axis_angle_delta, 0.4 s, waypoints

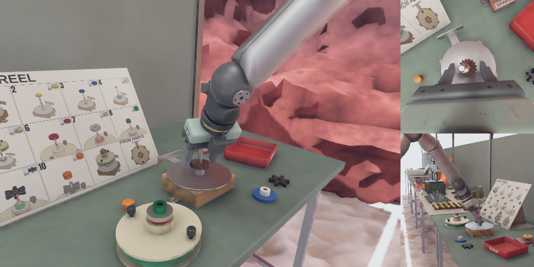R 620 15 77, 47 -19 -87, -37 -93 0, 59. Camera 243 425 333, 64 -69 -32, -72 -69 6

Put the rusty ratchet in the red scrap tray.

position: 0.0 0.0 0.0; gripper: 1.9
